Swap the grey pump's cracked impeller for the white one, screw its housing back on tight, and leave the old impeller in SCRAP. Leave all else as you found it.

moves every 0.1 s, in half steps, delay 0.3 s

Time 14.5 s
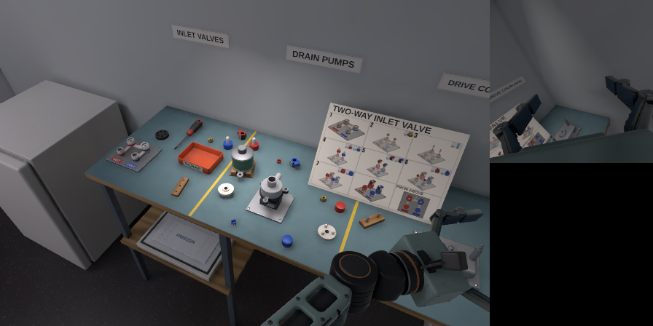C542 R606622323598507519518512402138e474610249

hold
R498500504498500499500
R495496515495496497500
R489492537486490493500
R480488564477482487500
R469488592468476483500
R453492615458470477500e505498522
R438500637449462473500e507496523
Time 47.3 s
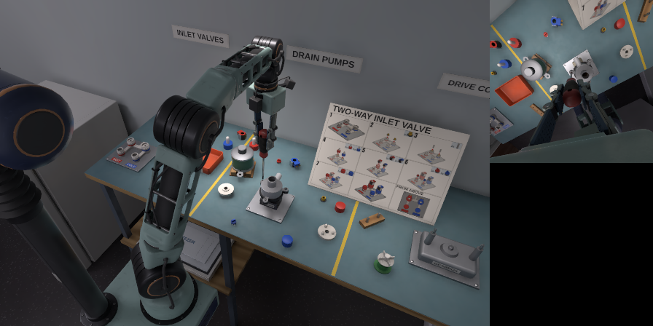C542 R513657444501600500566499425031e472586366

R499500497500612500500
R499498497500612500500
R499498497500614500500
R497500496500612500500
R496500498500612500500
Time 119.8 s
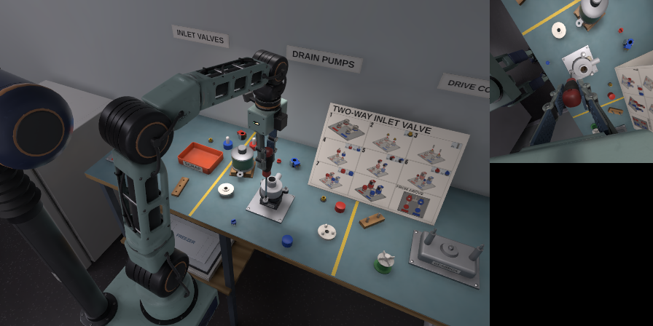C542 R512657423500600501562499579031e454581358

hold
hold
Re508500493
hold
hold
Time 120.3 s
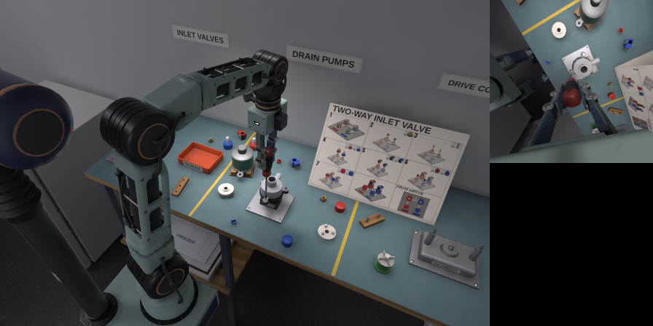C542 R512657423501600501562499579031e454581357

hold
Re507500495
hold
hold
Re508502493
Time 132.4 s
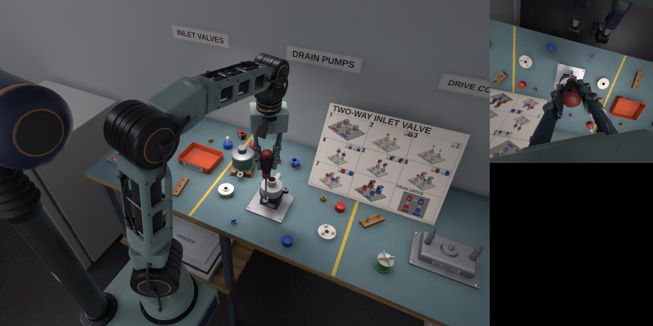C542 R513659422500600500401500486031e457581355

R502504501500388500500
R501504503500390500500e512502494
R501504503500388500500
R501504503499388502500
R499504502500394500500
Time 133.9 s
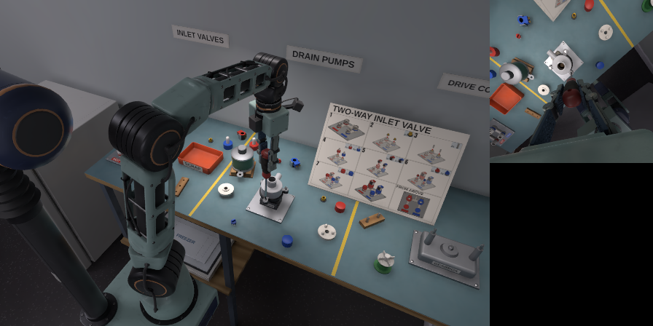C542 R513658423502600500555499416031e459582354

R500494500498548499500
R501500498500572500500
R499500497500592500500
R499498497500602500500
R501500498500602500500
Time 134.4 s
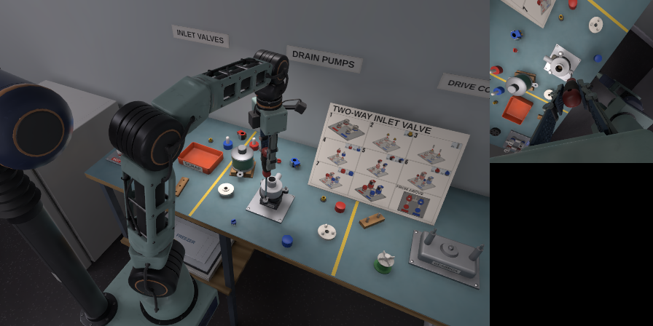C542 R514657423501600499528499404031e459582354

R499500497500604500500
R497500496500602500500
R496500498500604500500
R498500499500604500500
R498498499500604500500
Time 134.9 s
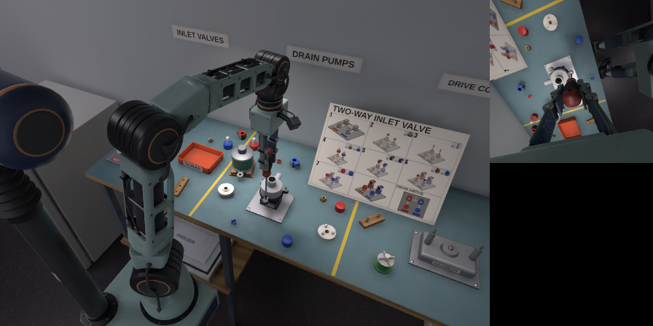C542 R513657422501600499438500421031e458582355

R498498499500602500500
R496500500500602500500
R497500501500602500500
R497500501500604500500
R497500501500604500500
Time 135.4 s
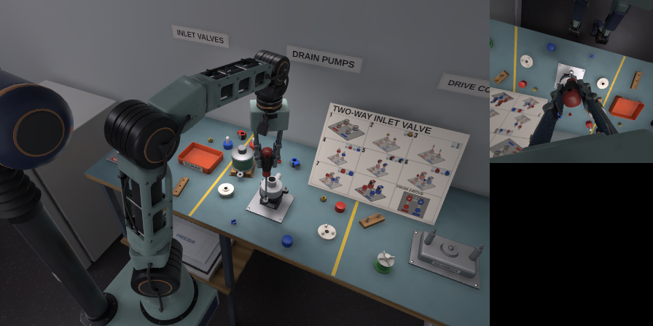C542 R513657422500600499400500505031e457581355

R496500503500604500500
R498500504500604500500
R501500503502604501500
R499500502502604501500
R499500502500604500500
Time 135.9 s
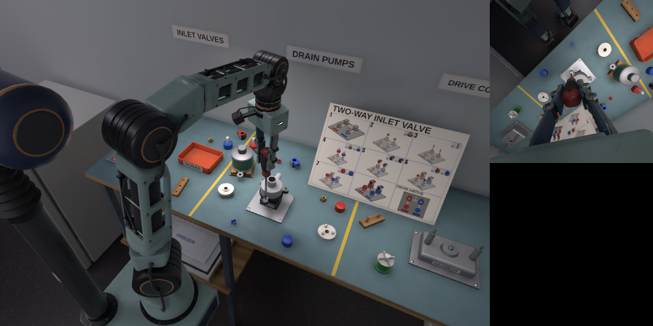C542 R512657422500600500448500585031e456581355

R501500503500604500500
R503498504500604500500
R501498503500600500500
R501500503500580500500
R502500501500560500500
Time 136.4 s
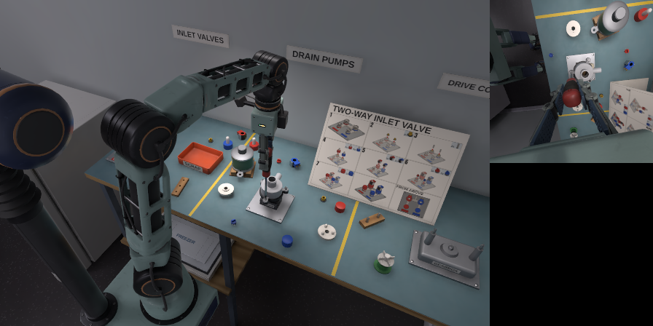C542 R512657423500600501541499591031e455581355

R502502501500532500500
R500504500500512500500
R500510500
R500512500500496500500
R498508499500478500500
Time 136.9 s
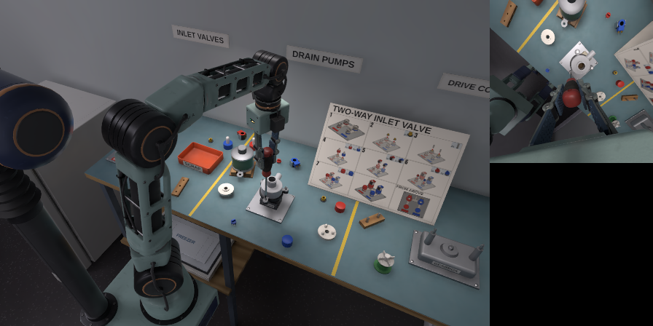C542 R513657424501600501583499556031e456581356

R498504499500454500500
R499504497500426500500
R499504497500406500500
R499504497500396500500e507500495
R499504497498394499500
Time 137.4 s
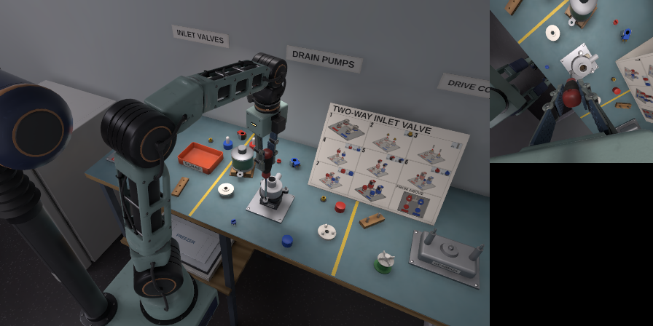C542 R512658423501600501568499573031e455581356

R502504496499388502500
R502504496500392500500
R500504496500392500500
R501504498498392499500
R501504498498392499500
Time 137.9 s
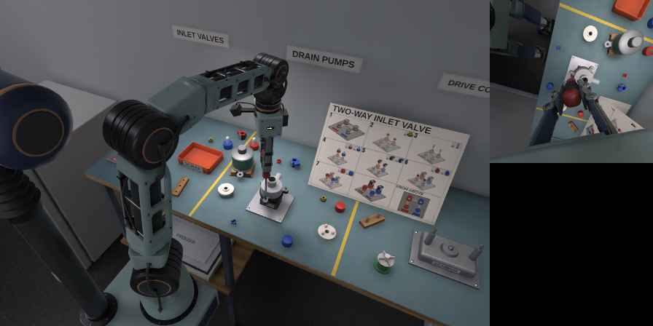C542 R512658423499600501480499598031e456581355

R504504497500394500500
R504504497500394500500
R503504499498394499500
R503504499498394499500
R503504499500394500500
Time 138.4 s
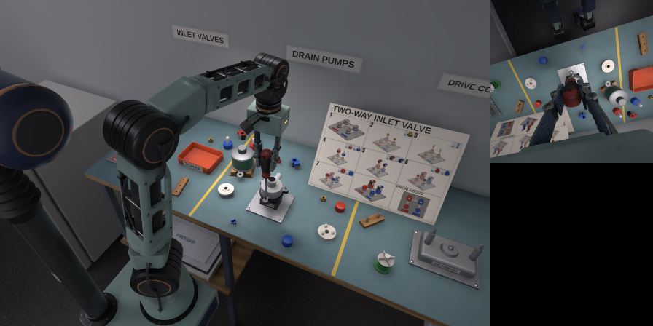C542 R512658422500600500407500537031e457581355

R504504500500392500500
R504504502498394499500
R504504502498392499500
R502504501500392500500e509502495
R502504501500394500500
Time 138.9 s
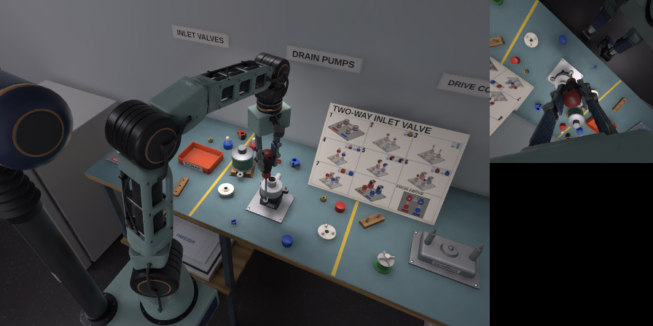C542 R513658422500600499417500444031e457581355

R502504501500394500500
R501504503498392499500
R501504503498396499500
R500504500500416500500
R500504500500436500500
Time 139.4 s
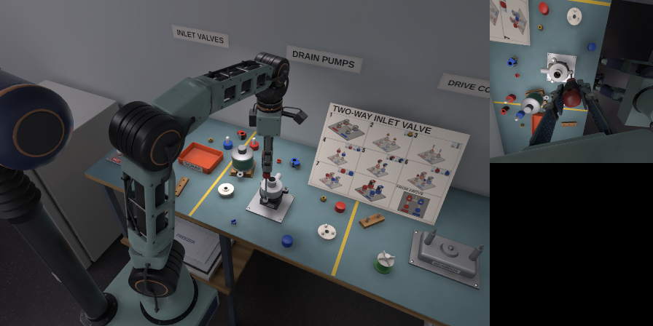C542 R514658423501600499501499400031e459582354

R500504500500466500500
R500504500498486499500
hold
hold
hold
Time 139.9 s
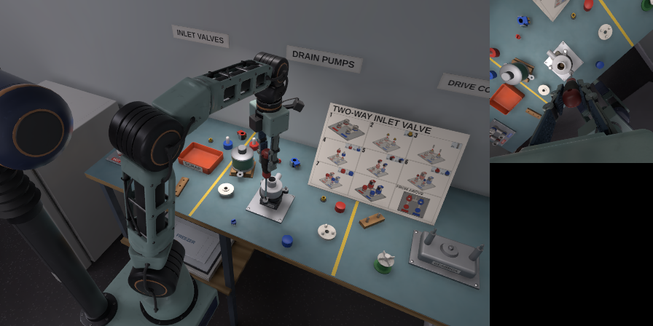C542 R514658423501600500555499416031e459582354

R501496498500508500500
R501490498500518500500
R500488500498532499500
R500494500498548499500
R501500498500570500500
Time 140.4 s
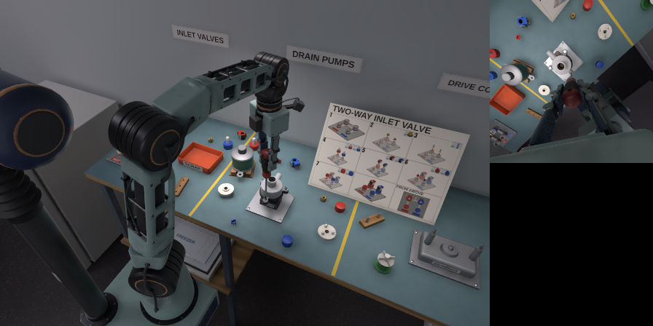C542 R514658423501600500552499414031e459582354

R500500496500592500500
R499498497500600500500
R499500497500604500500
R499500497500604500500
R499500497500604500500
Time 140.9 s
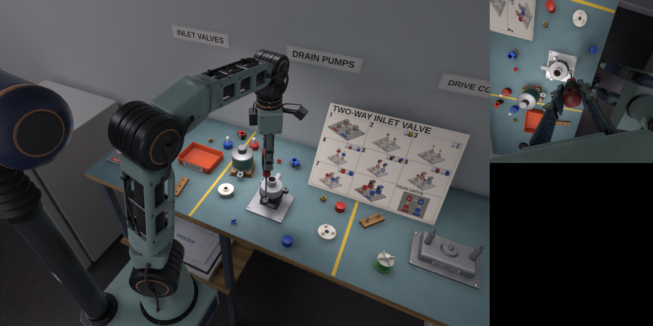C542 R514657422501600499492499400031e458582355

R498498499500604500500
R496500498500604500500
R496500500500602500500
R497500501500604500500
R498500499500604500500
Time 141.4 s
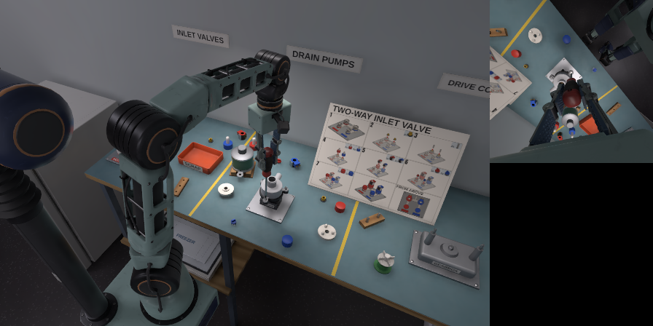C542 R513657422500600499413499450031e458582355

R497500501500604500500
R497498501500602500500
R496498503500604500500
R499500502500604500500
R499500502500602500500
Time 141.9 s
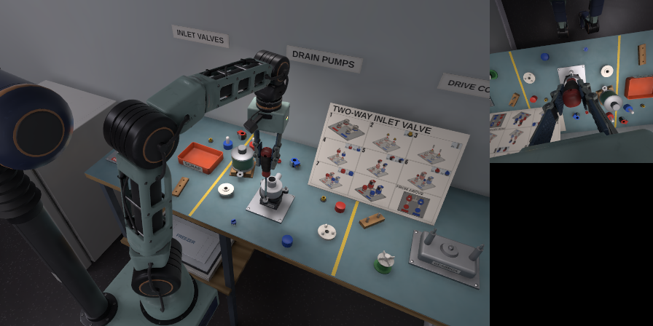C542 R512657422499600500410500543031e456581355

R499500502500604500500
R498500504500604500500
R501500503500606500500
R501500503500604500500
R501500503500604500500
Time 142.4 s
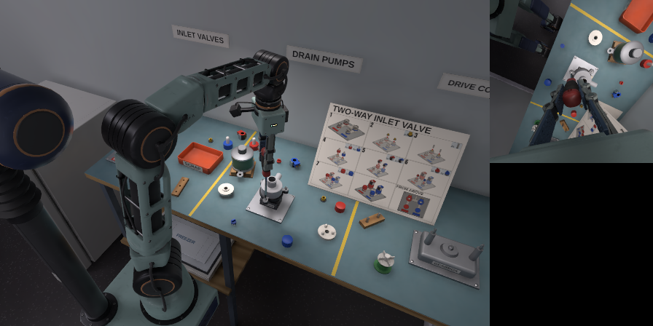C542 R512657423500600501484499599031e456581355

R501500503500598500500
R502500501500582500500
R502500501500558500500
R500502500500534500500
R500504500
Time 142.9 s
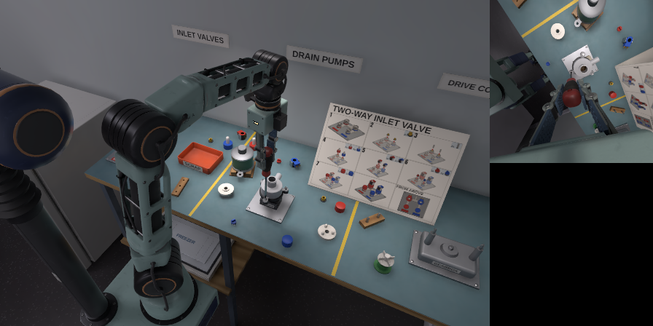C542 R512657423500600501570499571031e456581356

R500508500
R500510500501496498500
R500508500500478500500
R500504500500454500500
R499504497500428500500e507500495
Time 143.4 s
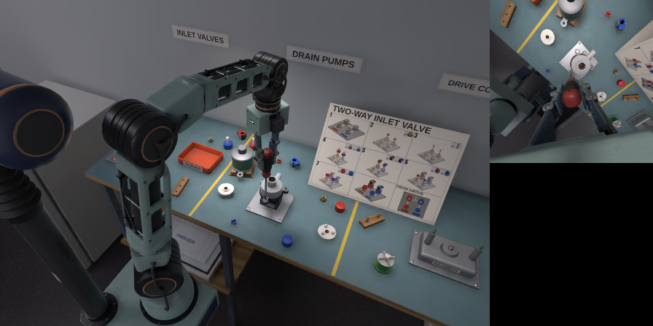C542 R512658423501600501583499555031e456581356

R499504497500406500500
R500504496500388500500
R499504497500388500500
R499504497498394499500
R499504497498394499500
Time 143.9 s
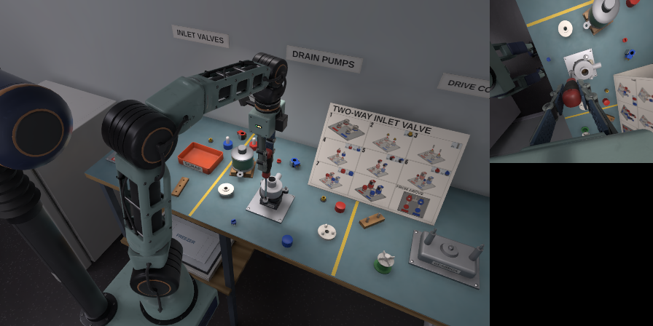C542 R512658423500600501538499593031e456581355

R502504496500392500500
R502504496500394500500
R503504499498394499500
R503504499498392499500
R504504497499394502500
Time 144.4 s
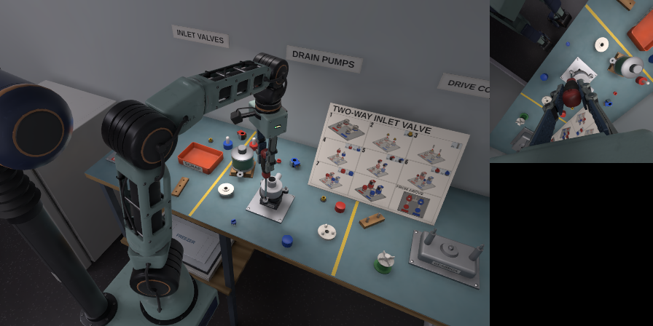C542 R512658422500600501444499583031e456581355

R504504497500394500500
R503504499498392499500
R502504501498392499500
R502504501498392499500
R503504499500392500500
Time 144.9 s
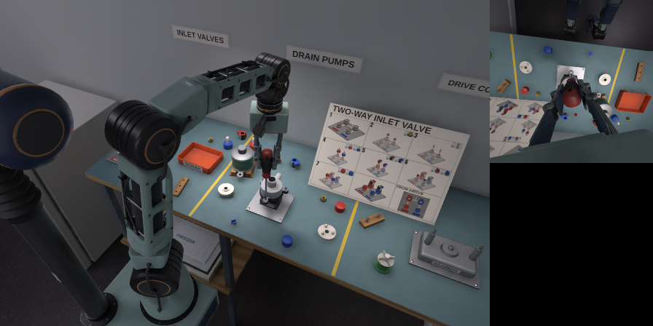C542 R513658422500600500400500499031e457581355

R502504501500392500500
R502504501500394500500
R501504503498394499500e512500494
R501504503498392499500
R502504501500392500500
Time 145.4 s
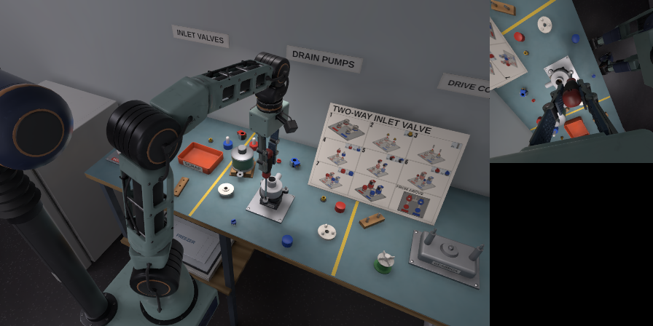C542 R513658422501600499445500417031e458582355

R502504501500396500500
R499504502498414499500
R499504502498438499500
R500504500500466500500
R501504498500486500500
